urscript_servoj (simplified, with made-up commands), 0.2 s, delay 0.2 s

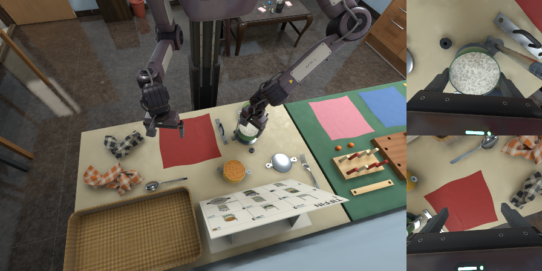R joints -15 -11 18 117 -30 -100 28, 354 -266 204, 0 0 -100, -32 -95 0, 110. L joints 54 30 -108 89 -52 -30 84, 333 115 66, 0 1 -100, -87 -50 0, 95. Torso joints 944. Base. Camera 762 -223 844, -49 13 -86, 24 97 1
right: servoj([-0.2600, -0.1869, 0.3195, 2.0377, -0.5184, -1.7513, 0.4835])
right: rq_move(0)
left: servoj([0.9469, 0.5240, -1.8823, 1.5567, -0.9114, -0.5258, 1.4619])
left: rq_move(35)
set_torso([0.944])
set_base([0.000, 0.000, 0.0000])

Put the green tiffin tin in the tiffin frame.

left: servoj([0.9072, 0.4934, -1.8967, 1.4737, -0.8473, -0.5154, 1.4075])
left: rq_move(58)
set_base([0.000, 0.000, 0.0001])
